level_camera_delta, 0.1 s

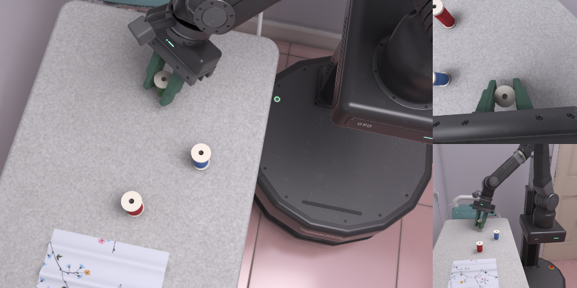R -55 718 340, -34 89 -32, -68 0 73, 27. Camera 1633, 4 94 33, 100 -5 0

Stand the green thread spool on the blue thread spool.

R511473480500495500489
